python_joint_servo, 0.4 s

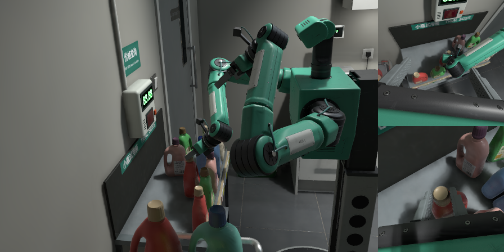R joints 103 -1 -115 103 -122 93 132, 579 46 1022, 69 -29 -66, -40 -92 -1, 33. L joints 99 55 -30 132 -78 106 51, 391 231 1407, 66 -34 -67, -47 -89 -1, 110. Torso joints 689. Base. Camera 307 1362 1716, 18 -91 -38, -98 -17 -7
right.servo_j([1.790, -0.016, -2.007, 1.790, -2.128, 1.619, 2.299])
right.gripper.move(0.033)
left.servo_j([1.733, 0.965, -0.530, 2.301, -1.357, 1.847, 0.894])
left.gripper.move(0.110)
torso.move(0.689)
base.move(0.000, 0.000, 0.000)

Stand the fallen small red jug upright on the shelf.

right.servo_j([1.789, -0.017, -2.006, 1.786, -2.125, 1.619, 2.295])
right.gripper.move(0.073)
left.servo_j([1.733, 0.966, -0.529, 2.302, -1.356, 1.847, 0.895])
